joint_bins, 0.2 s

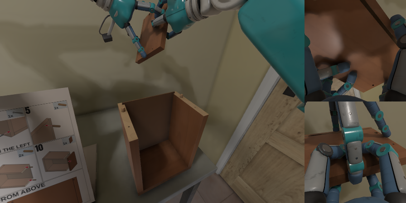R joints 47 0 -26 94 23 -50 82, 567 102 406, 67 72 -17, 74 -63 24, 19, tips 0 -16 123, 17 0 123, 0 16 123, -16 0 123. L joints 68 62 -59 107 74 -35 -42, 570 131 386, 58 -64 -50, 47 77 -44, 123, tips 0 68 123, 91 0 113, 0 -68 123, -90 0 114. Torso joints 577. Base. Head 14 31. Camera 164 22 374, 83 21 -52, 25 -97 0

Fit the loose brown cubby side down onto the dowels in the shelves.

128 128 128 128 128 128 128 8 128 128 128 128 128 128 128 128 128 128 128 128 128 128 128 129 124 127 132 242 128 167 123 140 128 118 128 74 127 115 128 118 128 128 128 128 128 128
